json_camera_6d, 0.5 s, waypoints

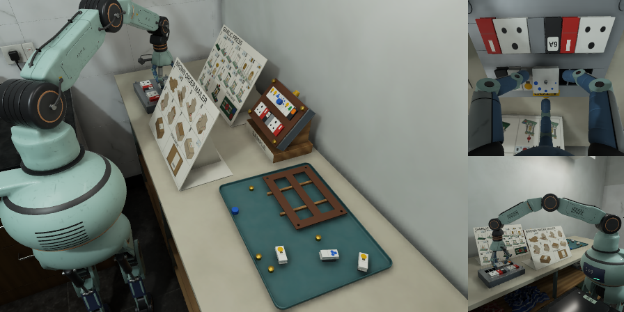R -312 -336 1531, -1 77 63, 7 -63 77, 62, tips 0 -39 146, 34 19 146, -33 19 146. Base. Camera 792, 0 -77 -64
{"arm": {"position": [-0.312, -0.336, 1.531], "rotation": [-0.998, -0.048, 0.047, 0.067, -0.631, 0.773], "gripper": 0.062, "thumb": [0.000, -0.039, 0.146], "index": [0.034, 0.019, 0.146], "middle": [-0.033, 0.019, 0.146]}, "base": [0.000, 0.000, 0.000]}

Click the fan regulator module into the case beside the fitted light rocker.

{"arm": {"position": [-0.316, -0.347, 1.521], "rotation": [-0.998, -0.048, 0.047, 0.067, -0.640, 0.765], "gripper": 0.039, "thumb": [0.000, -0.027, 0.146], "index": [0.024, 0.013, 0.147], "middle": [-0.024, 0.014, 0.147]}, "base": [0.000, 0.000, 0.000]}
